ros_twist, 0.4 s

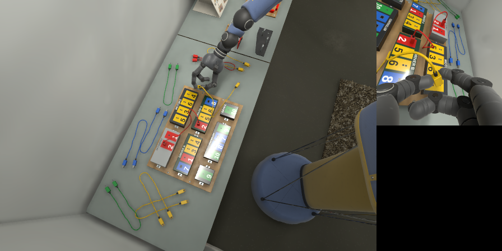R 727 -416 1001, 53 51 -68, 85 -33 42, 0, tips 0 -21 165, 15 8 175, -15 -26 118. Base. Camera 703 134 2005, 6 -32 -95, -100 -4 -5

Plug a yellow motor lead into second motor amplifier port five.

twist: {linear: {x: 0.022, y: -0.095, z: -0.005}, angular: {x: -0.57, y: -0.23, z: 0.58}}
gripper: {position: 0.000}
thumb: {thumb_x: 0.000, thumb_y: 0.000, thumb_z: 0.000}
index: {index_x: 0.000, index_y: 0.000, index_z: 0.000}
middle: {middle_x: 0.000, middle_y: 0.000, middle_z: 0.000}
cmd_vel: {linear: {x: 0.000, y: 0.000}, angular: {z: 0.000}}
